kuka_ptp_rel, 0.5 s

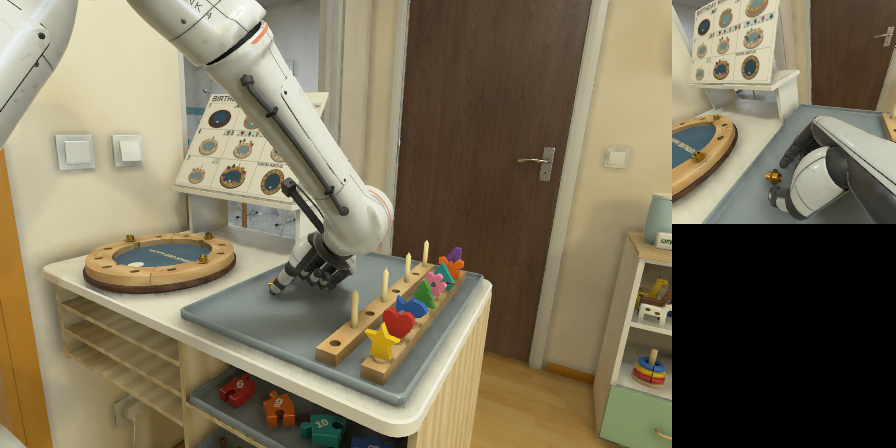R joints 18 26 112 60 61 -86, 630 67 26, -12 66 -75, 98 19 1, 19, tips 22 38 177, 22 95 179, 9 62 105, -14 57 93, -30 56 85. Torso joints 387. Base. Camera 53 -385 326, 84 49 -24, 51 -86 4

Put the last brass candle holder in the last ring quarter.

PTP_REL {A1 -0.10, A2 0.03, A3 0.07, A4 0.17, A5 -0.11, A6 -0.05}
GRIP(18.6)
